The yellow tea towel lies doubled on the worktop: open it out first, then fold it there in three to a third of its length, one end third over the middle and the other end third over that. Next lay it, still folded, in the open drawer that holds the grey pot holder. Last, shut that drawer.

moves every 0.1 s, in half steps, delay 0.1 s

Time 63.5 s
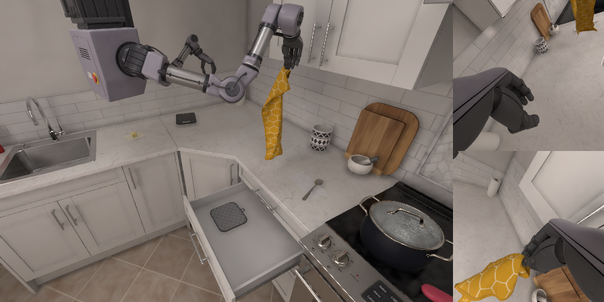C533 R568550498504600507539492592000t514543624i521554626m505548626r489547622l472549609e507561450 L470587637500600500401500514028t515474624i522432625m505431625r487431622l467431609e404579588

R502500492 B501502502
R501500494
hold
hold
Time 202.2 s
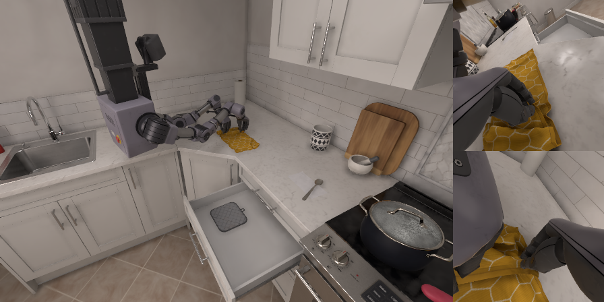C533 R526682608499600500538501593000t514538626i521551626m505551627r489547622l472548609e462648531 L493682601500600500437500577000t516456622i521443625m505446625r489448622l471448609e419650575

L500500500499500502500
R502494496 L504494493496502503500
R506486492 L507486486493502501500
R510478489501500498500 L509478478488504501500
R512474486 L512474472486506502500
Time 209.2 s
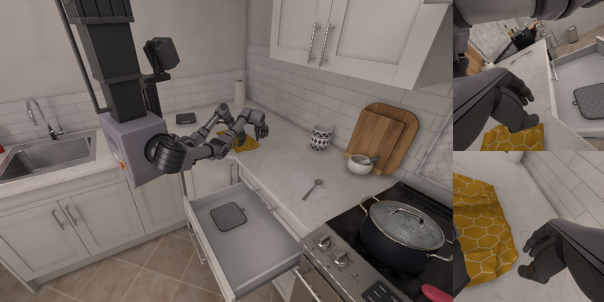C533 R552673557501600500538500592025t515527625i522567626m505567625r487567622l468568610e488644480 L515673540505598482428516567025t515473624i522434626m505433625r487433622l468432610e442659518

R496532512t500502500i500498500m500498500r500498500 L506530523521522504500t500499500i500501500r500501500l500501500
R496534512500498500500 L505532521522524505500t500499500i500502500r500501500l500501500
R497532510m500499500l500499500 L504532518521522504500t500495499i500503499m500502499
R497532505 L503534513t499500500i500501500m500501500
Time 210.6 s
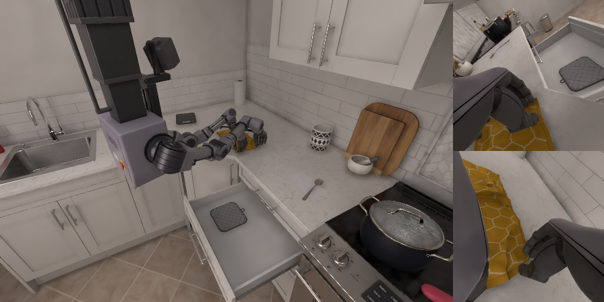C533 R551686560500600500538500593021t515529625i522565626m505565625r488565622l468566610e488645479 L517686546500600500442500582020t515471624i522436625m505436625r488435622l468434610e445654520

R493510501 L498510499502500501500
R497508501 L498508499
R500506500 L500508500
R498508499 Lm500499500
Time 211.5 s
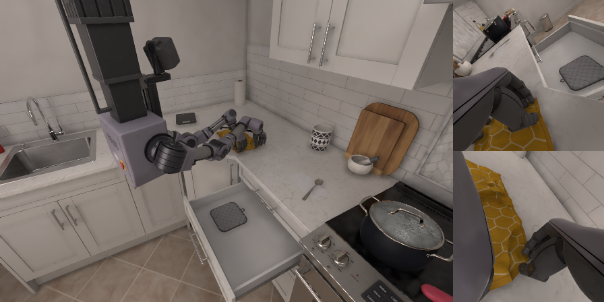C533 R550687561500600500538500593014t515531625i522560626m505561625r488561622l469562610e487645479 L517687546500600500442500582016t515470624i522438626m505439625r488438622l469438610e444654519

R492508498t500505500i499494500m500495500r501494500l501494500 Lt500494500i499506500m500505500r500505500l501506500
R492508498t500505499i499493499m500495500r501494499l501494500 L496506503i500505500m500505500r500505500l501506500
R492508498t500506500i499493499m500495500r501494499l501493499 L495506504t500495500i499505500m500505500r500505500l501506500
Ri499494499m500495500r501494500l501493499 Lt500494500i500505500m500505500r500505500l501506500
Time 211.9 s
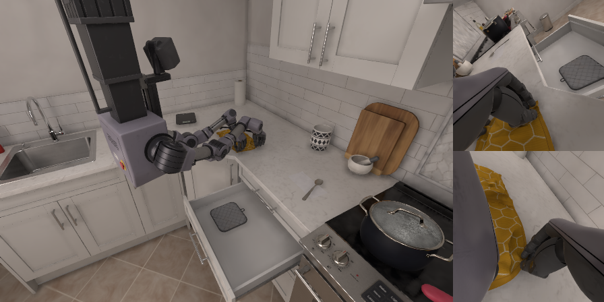C533 R549687561500600500538500593001t515537624i521553625m505554625r489553622l470554610e487646480 L517687547500600500442500582004t515464625i521445625m505445625r488444622l470445610e444654520

R494508499t501505500i500495499m500496500 Lt500494500i500505500m500505500r500505500l501506500
Rt501506500m500495500r500496500 Lt500494500i499506499m500505500r500505500
Rt501508498m500499499 Lt500492499m500505500r500505500
Rt502516494i499492497m500496498 Lt500491497i499506498m500502499
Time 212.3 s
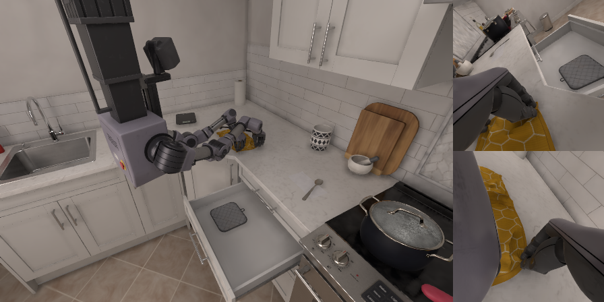C533 R549687561500600500538500593000t514539626i521550625m505551626r489547622l472548609e486646480 L517687547500600500442500582000t515461626i521448626m505451626r489451622l472452610e444654520

Rt503524491i499488496m500493497 Lt501482494i499511496m500504498
Rt503524490i499489495m500492497 Lt502475490i499515494m500506497
Lt503475490m500507497
hold
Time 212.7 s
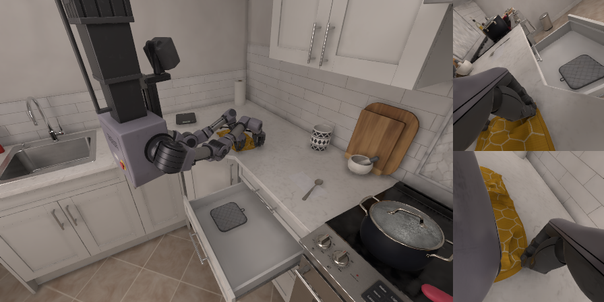C533 R549687561500600500538500593000t514540625i520547625m505551626r489547622l472548609e486646480 L517687547500600501442500582000t514459625i520453625m505451626r489453622l472452610e444654520

R495508497
R494498499499498502500 L495496502500498500500
R494486504499496502500 L494484504499496502500
R495472506502494501500 L495470506499494502500
R498460508503492499500 L498460508498492499500
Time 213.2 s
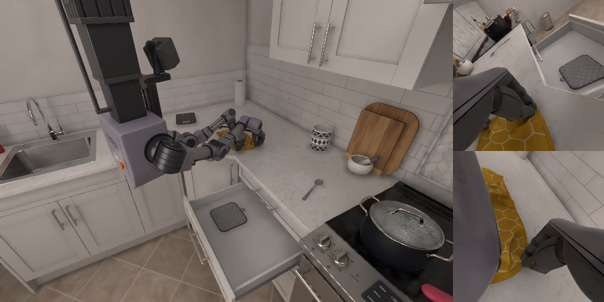C533 R548686561499600500536501593000t514541625i520548625m505552627r489547622l472548609e487645480 L516685548499600500441499580000t513458625i520452625m505451626r489453622l472452610e444654521

R499466506500494500500 L499466506
R497478505 L498480504500496500500
R497490501 L499490502
hold
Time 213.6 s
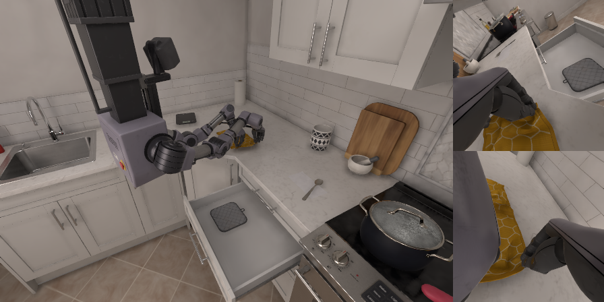C533 R547680562499600500533500595000t513541625i520548625m505552627r489547622l472548609e487642481 L515680549500600500438500578000t513458625i520452625m505451626r489453622l472452610e444653521

R500500500 L500500500
R500502500500498500500
hold
hold
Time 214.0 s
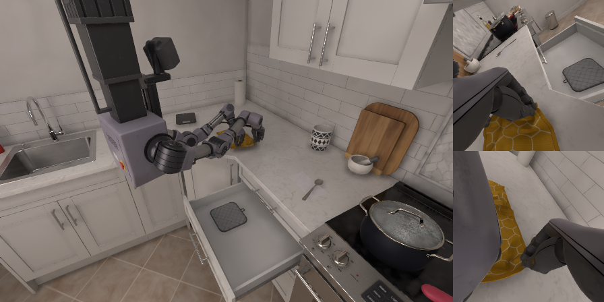C533 R547679562499600500532500595000t513541625i520548625m505552627r489547622l472548609e487642481 L515679549500600500437500578000t513458625i520452625m505451626r489453622l472452610e445653521

hold
R500488504 L498488504489502495500
R498474508500498500500 L497474505480504490500
R497462514501496498500 L496462512473506486500
R497460514501496498500 L496460512470508485500
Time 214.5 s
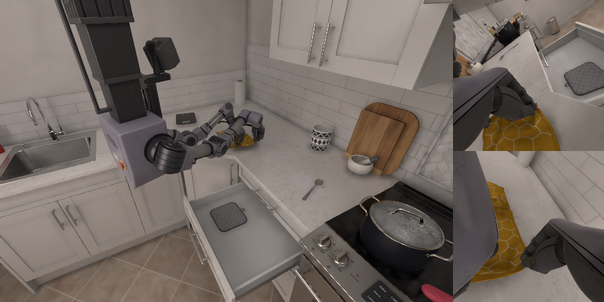C533 R547677563500600500531500595000t513541625i520548625m505552627r489547622l472548609e488640482 L515677549503600494439507579000t513458625i520452625m505451626r489453622l472452610e443653524

R496466512500496500500 L495466509471506486500
R498476508 L497474505479504489500
R498486504 L499486502
L499496502496500498500
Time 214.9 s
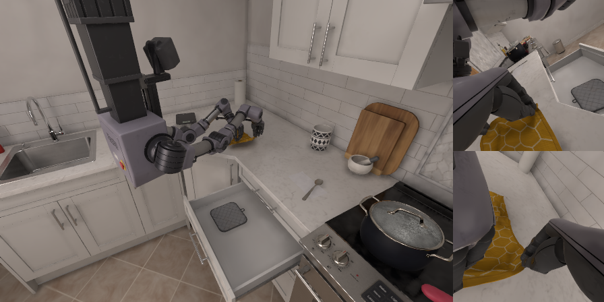C533 R547670565500600500529500596000t513541625i520548625m505552627r489547622l472548609e488635483 L515669550512596475444527578000t513457625i520452625m505451626r489453622l472452610e440651533

hold
hold
hold
B500501500
B502508500
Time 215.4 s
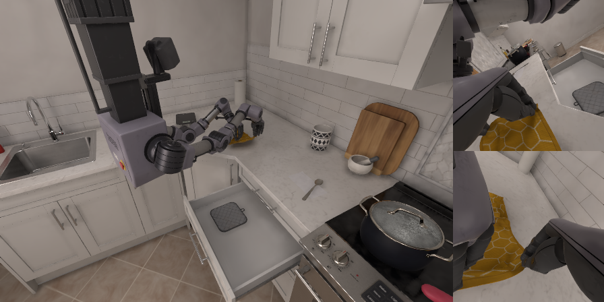C533 R547669566500600500529500596000t513541625i520548625m505552627r489547622l472548609e488635483 L515669551513596473444529578000t513457625i520452625m505451626r489453622l472452610e440651534

B505519500
B509534500
B512545500
B514554500
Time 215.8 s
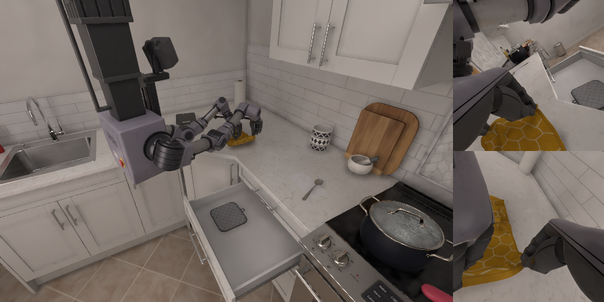C533 R542669574500600500529500596000t513541625i520548625m505552627r489547622l472548609e483635495 L511669559513596473444529578000t513457625i520452625m505451626r489453622l472452610e434651545

B516560500
B516561500
B516559500
B514553500
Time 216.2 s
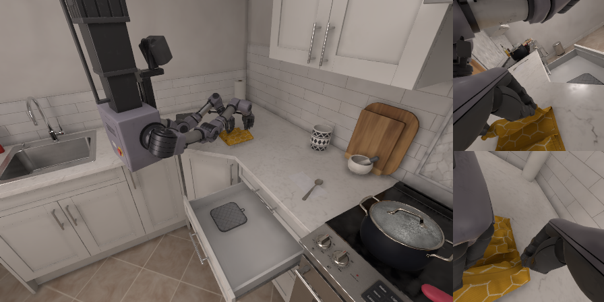C533 R530669597500600500529500596000t513541625i520548625m505552627r489547622l472548609e471635518 L499669582513596473444529578000t513457625i520452625m505451626r489453622l472452610e422651568

B512544500
B509534500
B505520500
hold
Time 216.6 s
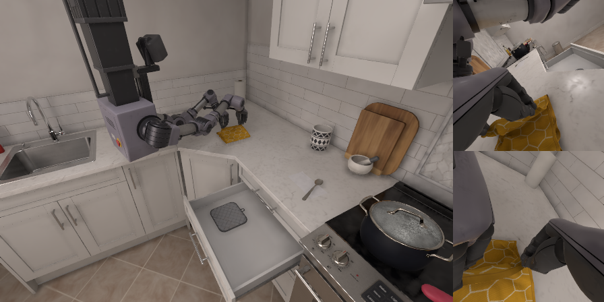C533 R523669613500600500529500596000t513541625i520548625m505552627r489547622l472548609e465635530 L491669598513596473444529578000t513457625i520452625m505451626r489453622l472452610e416651580

hold
hold
hold
hold
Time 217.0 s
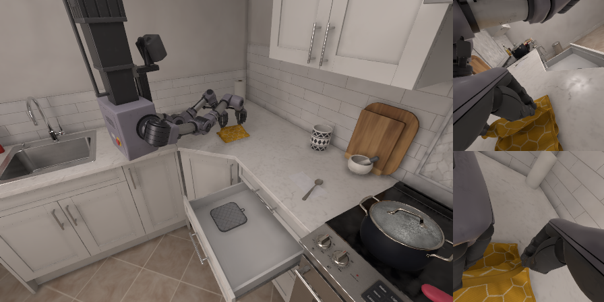C533 R522669613500600500529500596000t513541625i520548625m505552627r489547622l472548609e464635531 L491669598513595473444529578000t513457625i520452625m505451626r489453622l472452610e416651582

hold
hold
R495510509506498501500 L495506509491500495500
R490520520513496502500 L490514520482500491500
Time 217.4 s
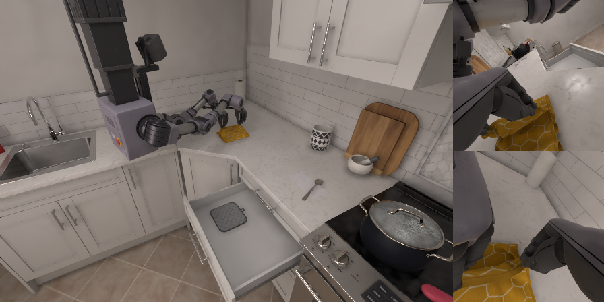C533 R522669614500600500529500596000t513541625i520548625m505552627r489547622l472548609e464635531 L491669599513595473444530578000t513457625i520452625m505451626r489453622l472452610e415651583

R485530526518494505500 L486524529475500487500
R485534530521492504500 L485528530472500484500
R486536527517494502500 L486532529472500484500
R486534522512498499500 L488534523475498487500
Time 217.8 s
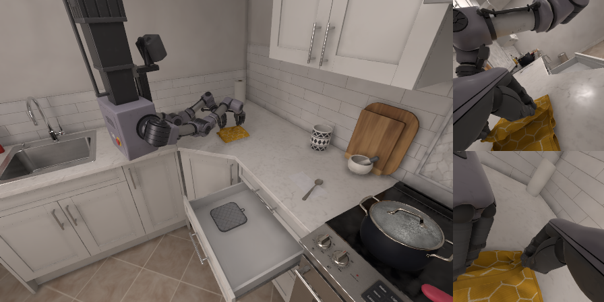C533 R520675619498599511525490596000t513541625i520548625m505552627r489547622l472548609e463638531 L488673603520589459447546572000t512457625i520452625m505451626r489453622l472452610e410652589

R489530517510500498500 L492528516482498491500
R495520511 L495522511488500494500i499512495
R497510505503500499500 Lt502499500i500497501m500499499r500496500l499496500
L501502503498500499500
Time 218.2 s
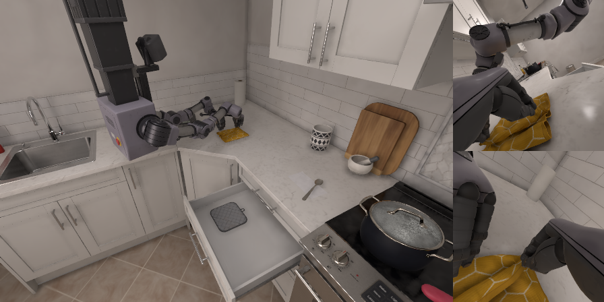C533 R517681623498598518524483596000t513542625i520548625m505552627r489547622l472548609e462641530 L487679606527580446451560564000t513458625i520452625m505451626r489453622l472452610e407649595

Lm500499499
hold
hold
hold
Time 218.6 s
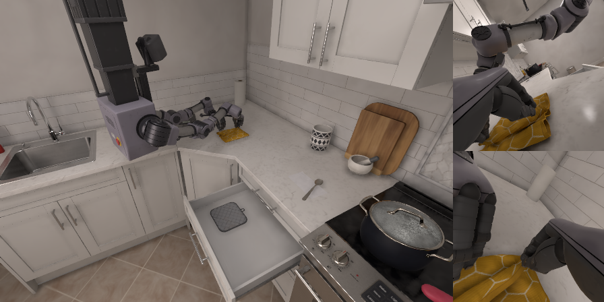C533 R517681623498598518524483595000t513542625i520548625m505552627r489547622l472548609e462641530 L487679607527580446451560564000t514459625i521449626m505449626r489449622l471448610e407649595

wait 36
R501506503
R502510505t504522491
R502506505t503513494i500497498m500498497r499506501l499506501
Rt502496499i501511502m500509499r499513501l497513501
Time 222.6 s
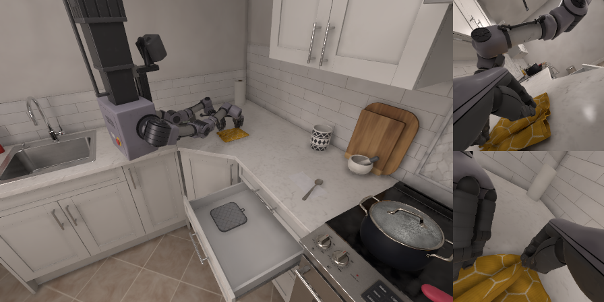C533 R518682624498598518524483596000t513542625i520548625m505552627r489547622l472548609e462640531 L487679606527580446451560564000t514459625i521449626m505449626r489449622l471448610e407649595

Rt501483500i502517501m500516499r498521500l496519501
Rt501481501i502517500m500515500l497513500
Rt500487501r499509499
Rr500503500l499504499
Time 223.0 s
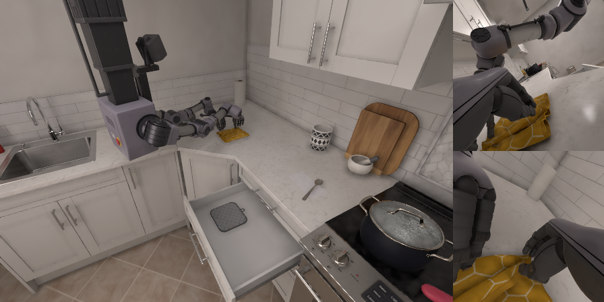C533 R518682624498598518524483596026t515526625i522566625m505568625r487568622l468567610e462639531 L487679606527580446451560564000t514459625i521449626m505449626r489449622l471448610e407649595

Rt500499500i500502500
Rr500501500
hold
R500498500
R499488502 L499492497507500504500
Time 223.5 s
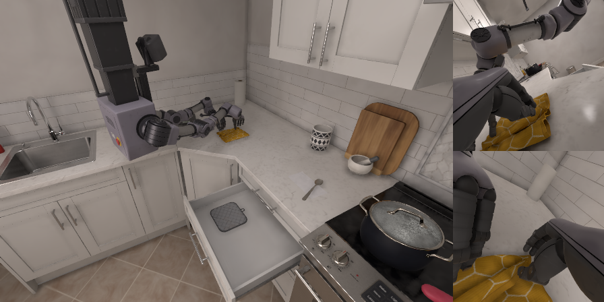C533 R518682624498598518524483595030t515524625i522569625m505570626r487570622l467570609e462639531 L487679606527580446451560564000t514459625i521449626m505449626r489449622l471448610e407649595

R499476502 L500482491516500508500
R501466498 L501476485525500513500
R505464491498502499500t500502500i500498500m500498500r500498500l500498500 L505476478531498514500
R512474477491508500500t500504499 L508482471532494512500
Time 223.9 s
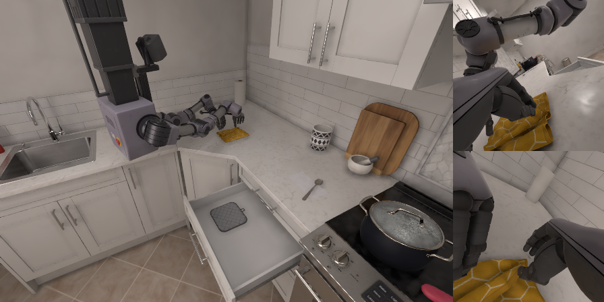C533 R518677624498598518524483595030t515524625i522569625m505570626r487570622l467570609e462639531 L487675605522588457447548570000t514459625i521449626m505449626r489449622l471448610e408652591

R521484463484514501500t501509498i500496499m500497499r500496500l501497500 L514490460531488509500
R526492453480516499500t500502500i500498500m500497500r500498500 L516496454529486508500
R527494451480514499500t500502500i500498500m500499500r500497500l501497500 L518496455529486508500
R522496462482512500500t500497501i500501500r500499500l500499500 L515498467524488506500
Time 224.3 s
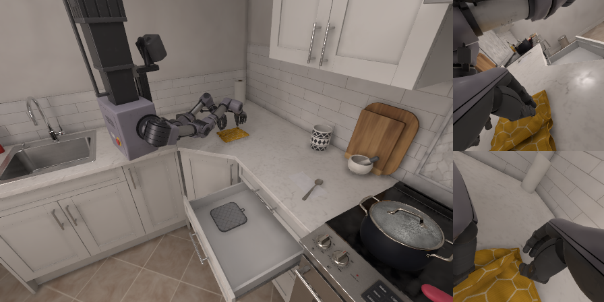C533 R522674616500600508533493594021t515530624i522566625m505566625r488566622l468567609e462640531 L489674598518596479439528574000t514459625i521449626m505449626r489449622l471448610e412659579

R516496472487508500500t500499500i500499500m500499500r500499500l500499500 L510498476518490505500
R506498488494504499500t500507498i500496499m500497499 L504500488
R503500495t500501500i500500501m500499500
R500500500t500501500i500501500
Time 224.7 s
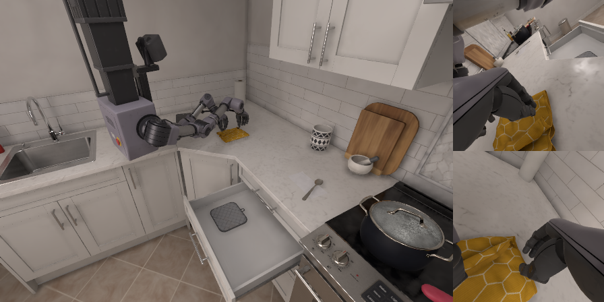C533 R525673611500600500538500593016t515533623i522563625m505564625r488565622l468566609e463640530 L491674594516598491434518573000t514458625i521449626m505449626r489449622l471448610e415660568

Rt501505499i500497499m500498500
Rt500498501i500499500m500499500
Ri500501501
Rm500501500
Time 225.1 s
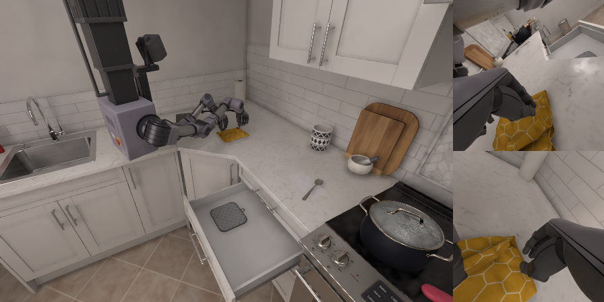C533 R525673611500600500538500593016t515532624i522563625m505563625r488565622l468566609e463640530 L491673594516598490434518573000t514458625i521449626m505449626r489449622l471448610e415660568

hold
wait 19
R496510498500496500500t500503500i500496500m500498500r500497500l500498500 L509510496501506507500
R494522495500492500500t500503499i500498499m500500501r501494500l501495500 L518520491503512515500
R493532492499490502500t501509498i500495499m500498500r501494500l501494500 L525528486503518521500
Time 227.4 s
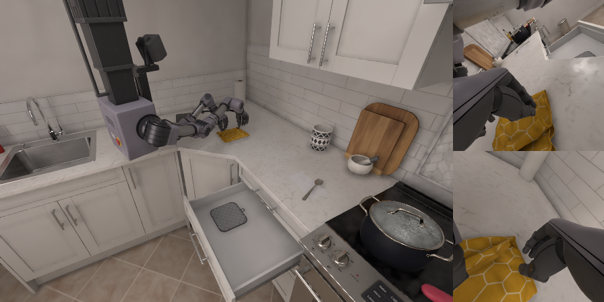C533 R524675610500600500536500593017t515531624i522563626m505563625r488563622l468564609e463641530 L492675594513599491435516575000t514459625i521449626m505449626r489449622l471448610e418657569

R491536491499490502500t500502500m500498500r500499500l500499500 L526534484503520524500
R491538495500492500500t500502501i500496501m500494500r500497500l500498500 L518536487503514517500
R496536500t499501501i500497500r500495500l501496500 L509534491
R495530502t500504500i500495500m500495500l501496500 L502528496
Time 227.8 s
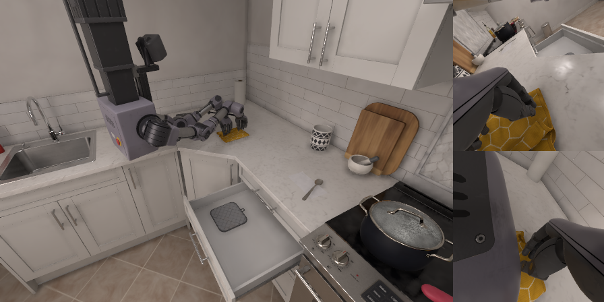C533 R523681609500600500530500595010t515535624i521559625m505561625r488559622l469561609e462644528 L496681591499600492443506582000t514458625i521449626m505449626r489449622l471448610e422649570

R499520502t500505500i499494500m500494500r500495500l501496500 L500520500
R499508502t500505500m500494500r500495500l501496500 L502508501
Rt500504500i499494499m500494499r500495500l501496500
Rt500505500i499494499m500494500r500495500l501496500
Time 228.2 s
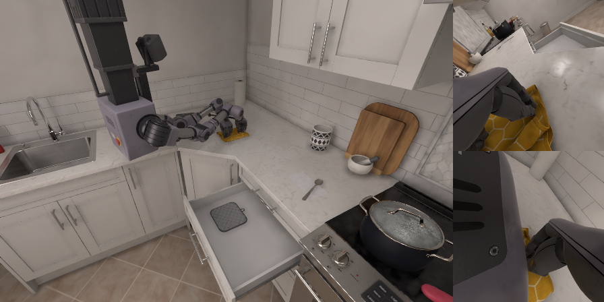C533 R522685609500600500530500595000t515540625i521553626m505553626r489552622l470555609e462645528 L496685591499600492443506582000t514459625i521449626m505449626r489449622l471448610e422650569

Rt500506500m500495500l501495500
hold
Rt501510497i499494498m500497498
Rt502518493i499489496m500495497 B500501500
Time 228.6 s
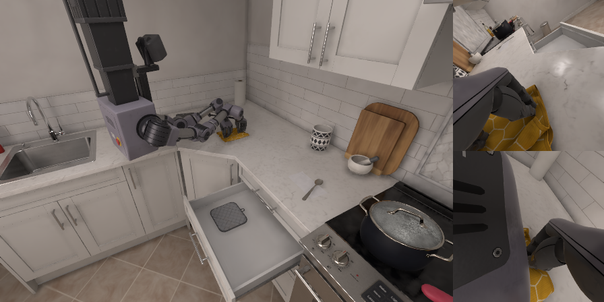C533 R522685609500600500530500595000t515541626i521551626m505548626r489547622l471549609e462645528 L496685590499600492443506582000t514459625i521449626m505449626r489449622l471448610e422650569

Rt503524490i499485494m500493496l500499500 B503509500
B506522500
L497500505 B508531500
Lt502489497i499509497m500506499r500504500l501504500 B507527500
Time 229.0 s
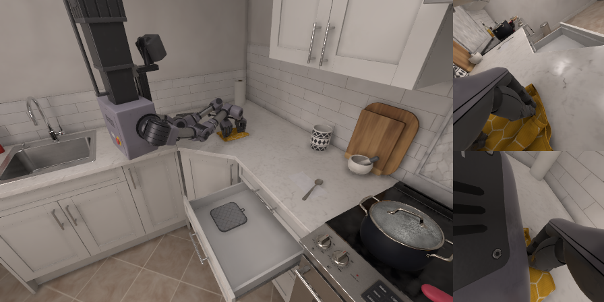C533 R521686612500600500530500595000t514543625i521550625m505548626r489547622l472548609e460645532 L495685593499600492443506582000t514458625i521449626m505449626r489449622l471448610e420650573

Lt503481493i499513495m500508498
Lt504477490i499515494m500508496
Lm500507496
hold
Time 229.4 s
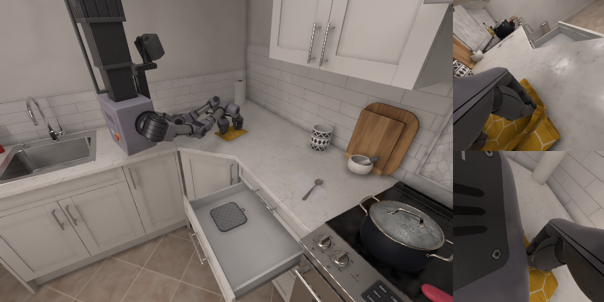C533 R518685619500600500530500595000t514543625i521550625m505548626r489547622l472548609e457645538 L491685600499600492443506582000t513457625i521451625m505450626r489453622l472452610e417650579

hold
hold
hold
hold
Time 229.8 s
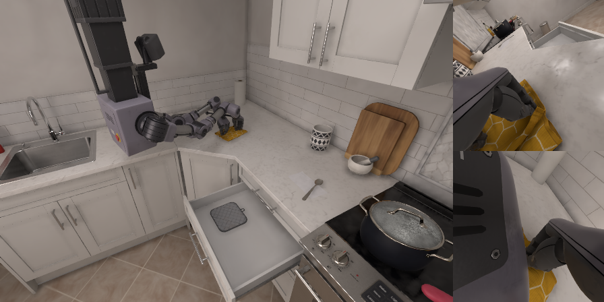C533 R517685619500600500530500595000t514543625i521550625m505548626r489547622l472548609e457645538 L491685600499600492443506582000t513457624i521451625m505450626r489453622l472452610e417650579

L499500502
L496500507503500499500
L492498512504500500500
L487498516504500500500
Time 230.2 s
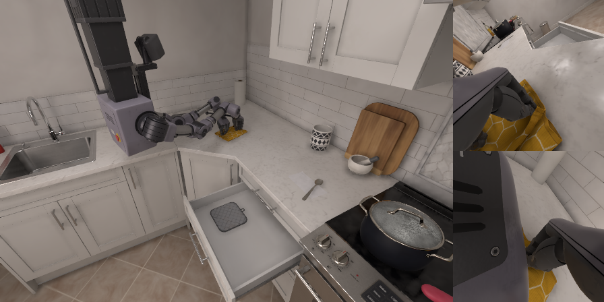C533 R517685619500600500530500595000t514543625i521550625m505548626r489547622l472548609e457645538 L491685601499600493443506582000t513457624i521451625m505450626r489453622l472452610e417650579

L486498520505500498500
L486498522507500499500
L487498520507500499500
L489498517507500499500
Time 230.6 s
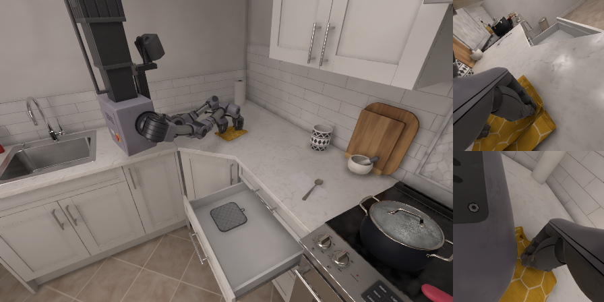C533 R517685619500600500530500595000t514543625i521550625m505548626r489547622l472548609e457645538 L488685605500600497443503582000t513457624i521451625m505450626r489453622l472452610e416652580

L492498512
L496500507
L498500504
hold
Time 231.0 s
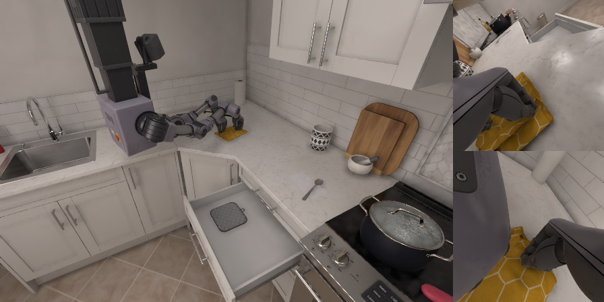C533 R517685619500600500530500595000t514543625i521550625m505548626r489547622l472548609e457645538 L486685608500600500443500582000t513457624i521451625m505450626r489453622l472452610e415653580

hold
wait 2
L498502504
L495506509500498500500
L490504515
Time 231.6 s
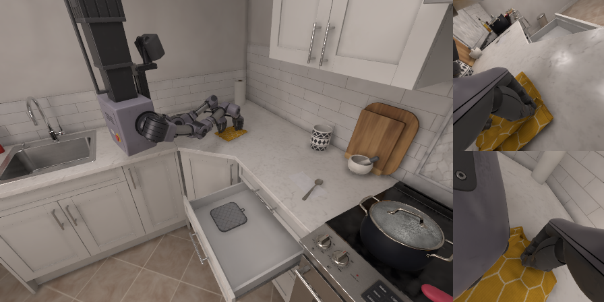C533 R517685619500600500530500595000t514543625i521550625m505548626r489547622l472548609e457645538 L486685608500600500443500582000t513457624i521451625m505450626r489453622l472452610e415653581

L486502520
L485500521
L485500521
L486500518
